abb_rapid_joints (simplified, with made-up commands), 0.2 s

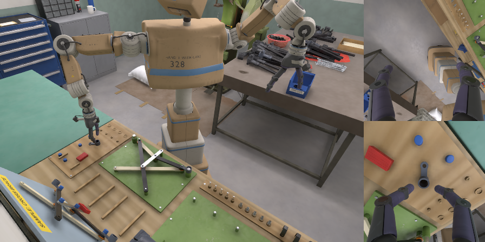R joints 62 98 -111 114 -42 -14 -69, 135 -528 54, 0 0 -100, -98 21 0, 41, tips 0 -29 146, 0 29 147. L joints 142 14 -147 70 -75 59 -142, 445 308 445, 0 0 -100, 0 -100 0, 126, tips 0 75 146, 0 -74 147. Torso joints 606. Base. Camera 1147 -311 900, -76 20 -61, 24 97 3
T_ROB_R: MoveAbsJ [61.7,97.7,-111.0,113.5,-41.8,-14.1,-69.1], v10, fine, tool0;
T_ROB_R: g_MoveTo 41.4;
T_ROB_R: Set_thumb [0.0,-29.3,146.3];
T_ROB_R: Set_index [0.0,28.7,146.7];
T_ROB_L: MoveAbsJ [141.5,13.8,-146.5,69.9,-75.0,58.9,-141.9], v10, fine, tool0;
T_ROB_L: g_MoveTo 126.1;
T_ROB_L: Set_thumb [0.0,74.5,146.0];
T_ROB_L: Set_index [0.0,-74.0,146.6];
Set_torso [606.0];
Set_base [0.0,0.0,0.0];

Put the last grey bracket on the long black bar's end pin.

T_ROB_R: MoveAbsJ [61.2,97.2,-111.7,112.9,-40.6,-14.2,-69.4], v30, fine, tool0;
T_ROB_R: g_MoveTo 41.3;
T_ROB_R: Set_thumb [0.0,-29.8,146.3];
T_ROB_R: Set_index [0.0,29.3,146.6];
T_ROB_L: MoveAbsJ [141.6,13.9,-146.5,70.0,-75.0,58.8,-141.9], v10, fine, tool0;
